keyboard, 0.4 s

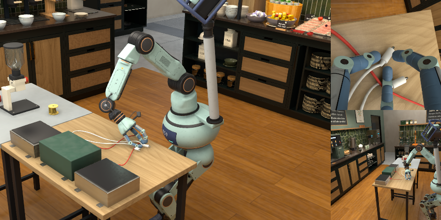R -69 977 1831, 71 65 -27, -6 -33 -94, 23, tips 0 -18 146, 18 10 146, -15 12 147. Base. Camera 1796, 2 40 92, 100 -4 0

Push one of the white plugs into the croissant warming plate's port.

> f1 x23 thumb 0 13 -6 middle 5 -4 -5
